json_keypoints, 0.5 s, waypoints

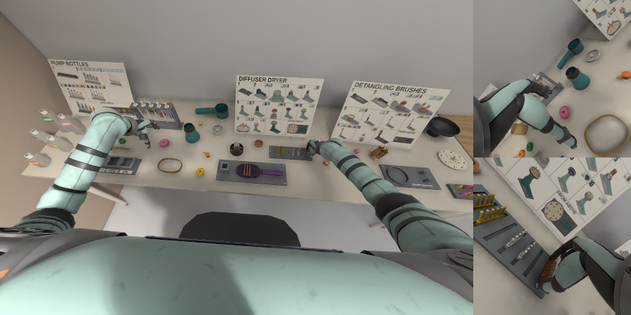R 536 -341 25, 0 0 -100, 100 -2 0, 30, tips 13 10 105, 13 68 106, 5 37 59. L 455 380 202, -1 0 -100, -100 2 1, 81, tips 13 10 103, 18 -89 104, 3 -89 105. Base. Camera 68 5 723, 51 3 -86, 7 -100 0
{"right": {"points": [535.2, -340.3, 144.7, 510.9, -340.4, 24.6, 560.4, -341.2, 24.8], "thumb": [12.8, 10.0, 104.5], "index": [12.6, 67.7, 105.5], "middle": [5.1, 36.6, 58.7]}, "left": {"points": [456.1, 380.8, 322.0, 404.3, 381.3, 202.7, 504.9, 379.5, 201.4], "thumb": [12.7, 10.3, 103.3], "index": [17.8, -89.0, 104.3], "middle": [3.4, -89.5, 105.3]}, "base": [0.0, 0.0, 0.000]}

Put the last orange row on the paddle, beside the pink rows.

{"right": {"points": [523.9, -311.1, 180.2, 506.0, -310.4, 60.3, 540.6, -311.0, 60.2], "thumb": [12.7, 12.7, 104.4], "index": [12.8, 65.4, 105.4], "middle": [5.1, 36.5, 59.3]}, "left": {"points": [456.2, 380.5, 322.1, 404.4, 381.1, 202.7, 505.0, 379.3, 201.5]}, "base": [0.1, -0.1, 0.000]}
